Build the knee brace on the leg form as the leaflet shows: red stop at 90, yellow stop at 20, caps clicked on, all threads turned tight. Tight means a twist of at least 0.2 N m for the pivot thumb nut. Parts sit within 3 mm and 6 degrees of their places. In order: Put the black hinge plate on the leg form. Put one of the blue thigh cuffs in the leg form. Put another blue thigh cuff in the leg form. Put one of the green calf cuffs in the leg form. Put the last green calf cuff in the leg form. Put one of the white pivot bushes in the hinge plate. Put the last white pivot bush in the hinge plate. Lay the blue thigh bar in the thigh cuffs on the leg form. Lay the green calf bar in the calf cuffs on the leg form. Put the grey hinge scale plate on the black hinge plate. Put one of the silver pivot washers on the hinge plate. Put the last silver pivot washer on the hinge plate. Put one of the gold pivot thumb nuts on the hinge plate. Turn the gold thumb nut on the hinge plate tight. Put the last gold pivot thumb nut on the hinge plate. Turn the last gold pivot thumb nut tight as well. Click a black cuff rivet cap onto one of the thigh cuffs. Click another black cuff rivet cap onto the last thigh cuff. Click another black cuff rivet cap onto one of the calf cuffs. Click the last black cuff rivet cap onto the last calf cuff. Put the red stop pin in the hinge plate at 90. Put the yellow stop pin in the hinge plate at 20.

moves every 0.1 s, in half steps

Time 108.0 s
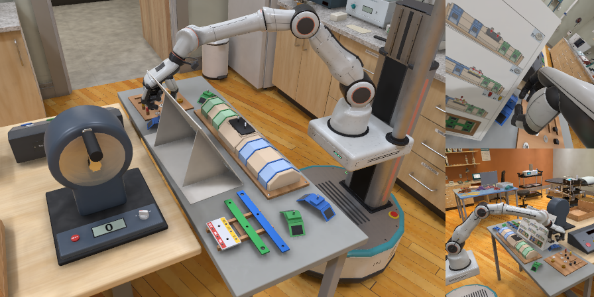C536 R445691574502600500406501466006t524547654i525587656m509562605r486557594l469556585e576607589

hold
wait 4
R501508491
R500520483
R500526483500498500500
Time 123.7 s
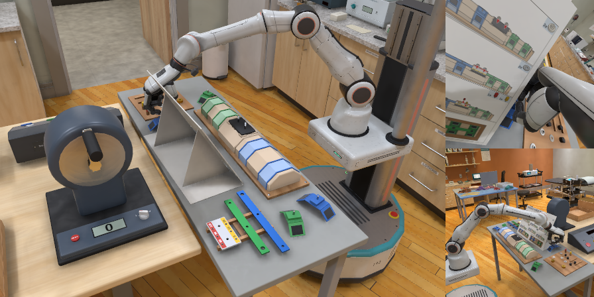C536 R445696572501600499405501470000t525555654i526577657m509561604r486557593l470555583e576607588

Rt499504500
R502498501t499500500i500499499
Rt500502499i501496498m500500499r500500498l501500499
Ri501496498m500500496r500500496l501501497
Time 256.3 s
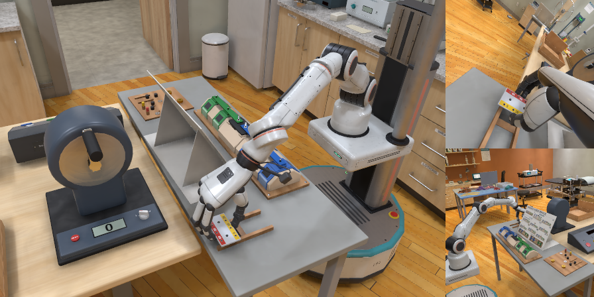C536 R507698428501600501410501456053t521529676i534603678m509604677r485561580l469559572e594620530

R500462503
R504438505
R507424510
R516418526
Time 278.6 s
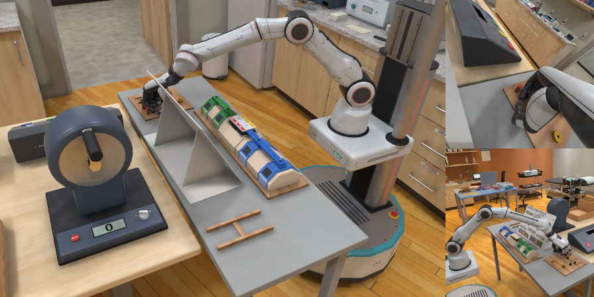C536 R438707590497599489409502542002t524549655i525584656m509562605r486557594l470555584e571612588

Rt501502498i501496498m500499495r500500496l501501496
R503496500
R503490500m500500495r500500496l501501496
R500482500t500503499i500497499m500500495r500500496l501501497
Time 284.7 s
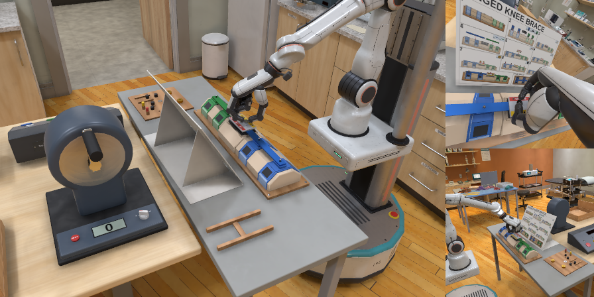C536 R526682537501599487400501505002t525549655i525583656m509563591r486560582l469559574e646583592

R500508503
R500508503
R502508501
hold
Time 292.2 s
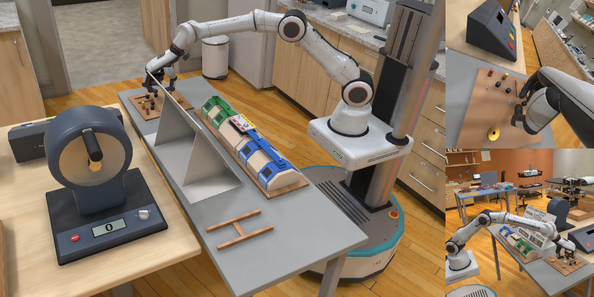C536 R438699619501600499400501492007t524546655i525588657m509562605r486557594l470555585e569617604

R497528483
R498526489
R499522494
R501518498499500502500
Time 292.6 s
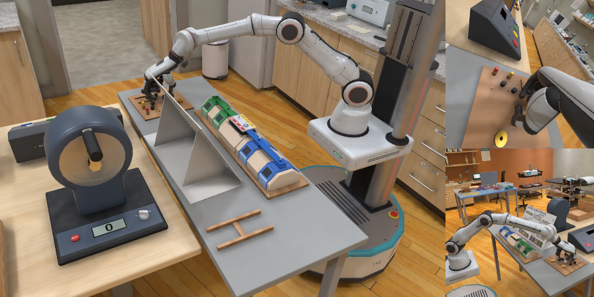C536 R437705616502600499400502492007t524546655i525588657m509562605r486557594l470555585e568619603

R501510498
R503506500
R503504500
hold
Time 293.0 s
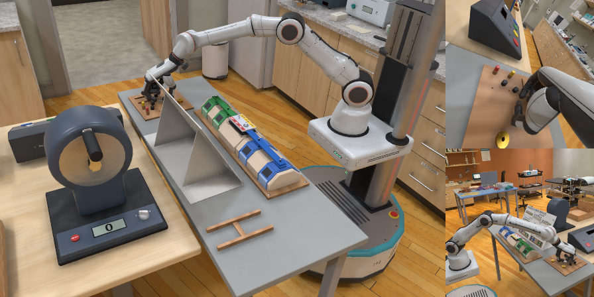C536 R437707616500600499400500492007t524546655i525588657m509562605r486557594l470555585e568619603

hold
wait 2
Rt500505500i501495500
hold
Rt500504500i501495500
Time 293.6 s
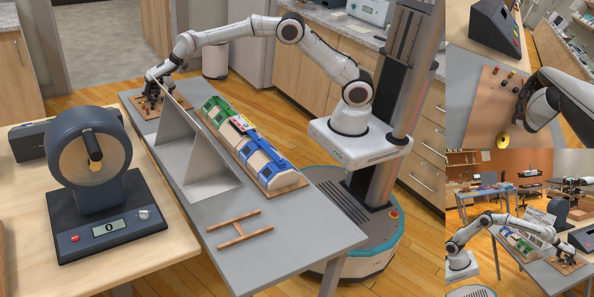C536 R437707616500600499400500492002t524550655i526584657m509562605r486557594l470555585e568619603

Rt500498500i500499500
Rt500501498i500498498m500500499r500500498l500500499
Rt500502498i500496498m500500495r500500496l501500496
R503498500t500504498r500500496
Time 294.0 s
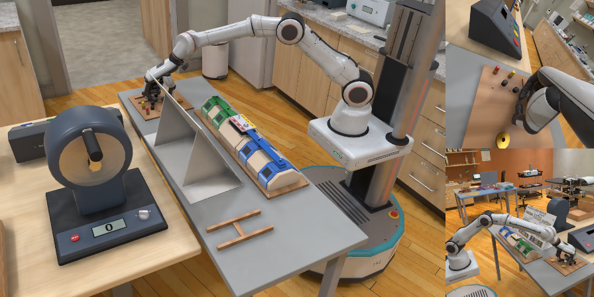C536 R437707616500600499400500492002t524549654i526584656m509562602r486557591l470555582e568619603

R504492501m500500495r500500496l501501496
R504486501t501503499m500500496r500500496l501501496
R503478500t501502499i501498499m500500496r500500496
R501480498i500498499m500501497r500501497l500501498
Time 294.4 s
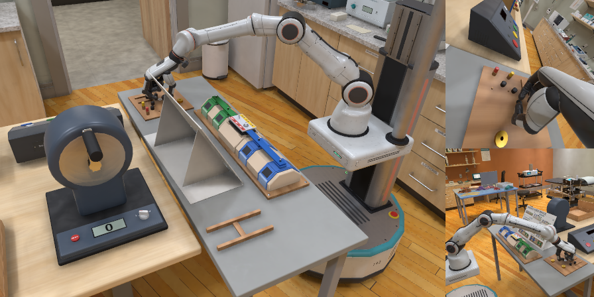C536 R437704616501600499400501492003t524549654i526584657m509562596r486557586l470556578e568618603

Rr499502498
R503494500
hold
Rm500499501r500501501l500500501
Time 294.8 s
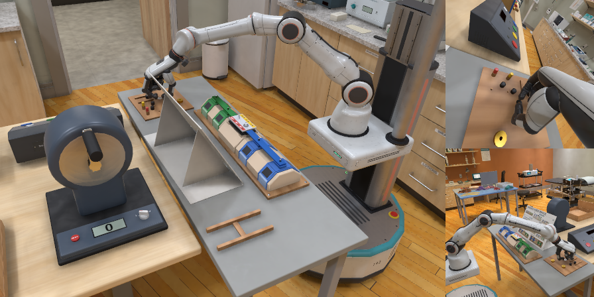C536 R437704616501600499400501492003t525549654i525584657m509563595r486558585l470557577e568618603

hold
hold
R511484491
R524472480
R542466466
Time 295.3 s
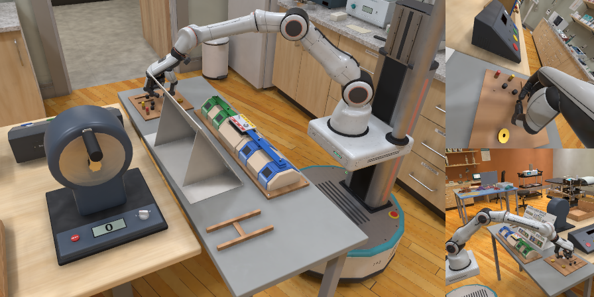C536 R440700613501600499400500492002t525549654i525584657m509562596r486559586l469557578e571614602

R557472455
R570474444
R578476440
R583476436501500498500i501497499r500500499
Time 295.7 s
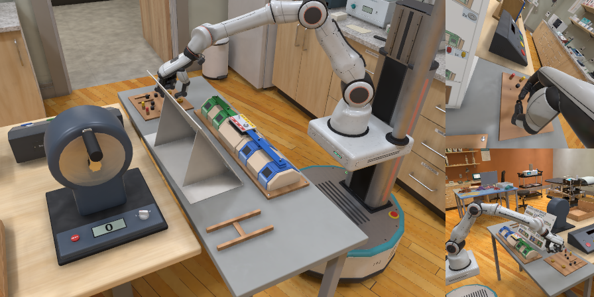C536 R455695601500600499400500493002t525549654i525584657m509562596r486559586l469557578e584601596

R583478436t500503499m500501499l501500499
R583478436i501496498m500501498r500501498l501500498
R583478436t500504499m500501497r500501497l501501498
R583476436l500501498
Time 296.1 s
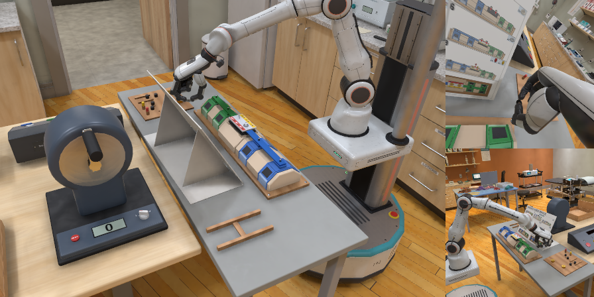C536 R473690587499600500400499493003t524549655i526583656m509563594r486559584l470558576e601590590

R584476435m500500498r499501498l500501498
R582476433
R582476433498498499500
R581478435
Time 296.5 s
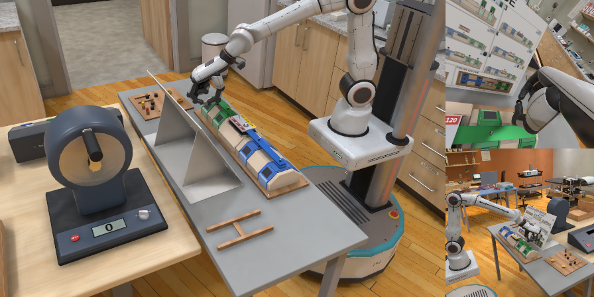C536 R491685573498600500400498492003t524549655i526583656m509563592r485560582l469559574e618585587

R577478437500500497500
R572480441
R566482446
R561484450
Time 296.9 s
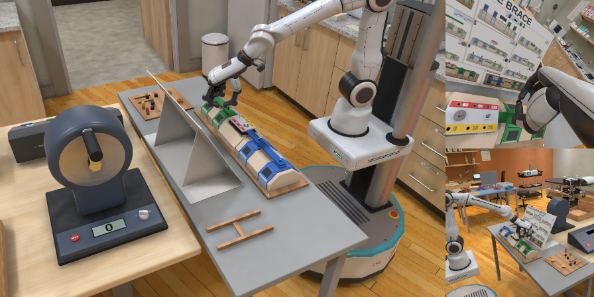C536 R506681561498600500400498493003t524549655i526583656m509563592r485560582l469559574e633583587

R557484455
R548488461
R542492466
R537496470
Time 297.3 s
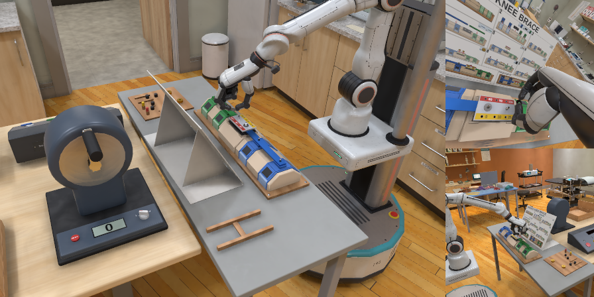C536 R516679553499600500400499493003t524549655i526583656m509563592r485560582l469559574e642583589

R530496475
R523502482
R517508487
R509510494
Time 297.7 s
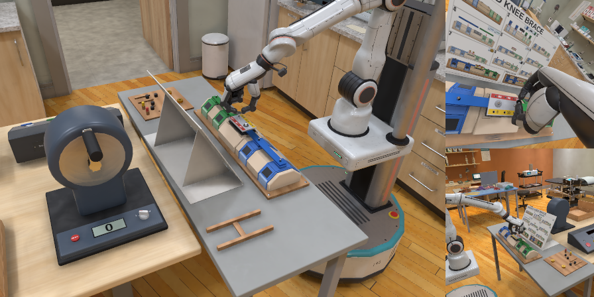C536 R520680549499600500400499493003t524549655i526583656m509563592r485560582l469559574e645583591

R503508500i500497499r500500499
R500504500t500503499i500498499m500500501r500500501l501499501
Rm500500502r500499502l501499502
Rm500500503r500499503
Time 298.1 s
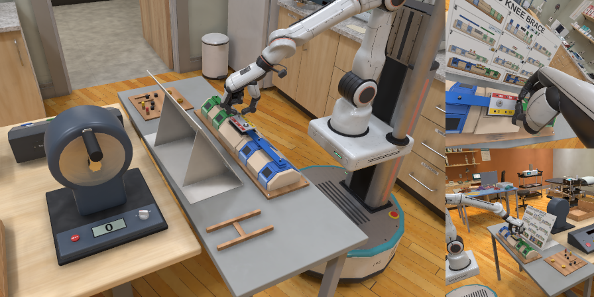C536 R521681549499600500400499493003t524549655i526584657m509563594r486559584l469558576e645583591

Rl501499502
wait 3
Rm500499501
hold
R499500502
hold
hold
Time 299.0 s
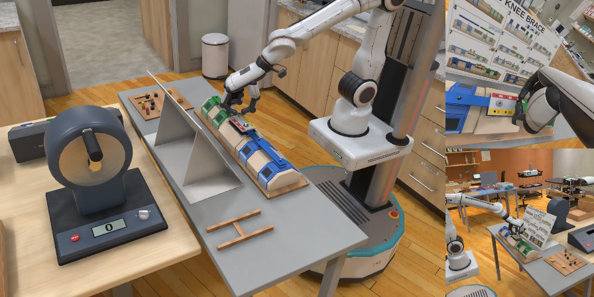C536 R520681549499600500400499493002t524549655i526584657m509562596r486559585l470557577e645583591

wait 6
R502502501
R502506501
R502508501498500499500
R500506500
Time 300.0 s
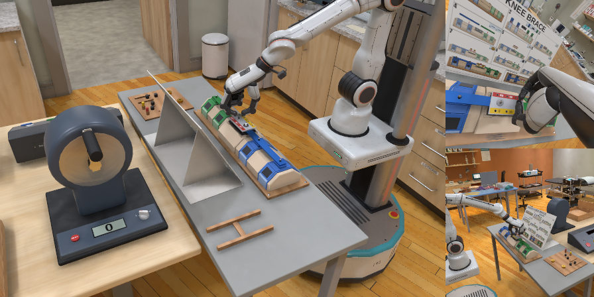C536 R520682549500600499400500493002t524549655i526584657m509562596r486559585l470557577e644583590

R499506502
R500506503
R502504501
hold
